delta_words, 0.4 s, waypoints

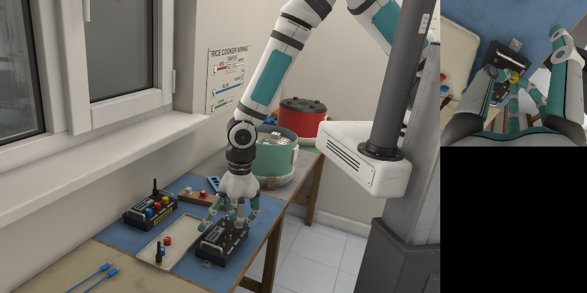R 82 518 773, 5 100 -1, 64 -4 -77, 13, tips 0 -14 145, 90 -30 145, 9 12 146, -8 12 145, -96 -32 142. Base. Camera 579, 2 37 93, 100 -7 0

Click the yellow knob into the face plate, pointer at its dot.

R down 10 near 1 tipaway 0 close 12t500526481i499500501m485479482r514479483l496499498 B500500500
